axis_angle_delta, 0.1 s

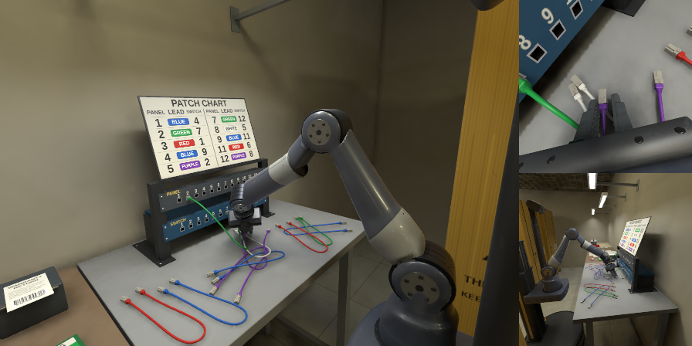R 632 -39 872, 42 -46 -78, -69 -72 5, 20. Base. Camera -25 585 1298, 66 -71 -22, -74 -68 -3

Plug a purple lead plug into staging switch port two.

position: 0.3 -0.3 0.0; rotation: -0.75 -0.66 0.00 1.8; gripper: 0.0
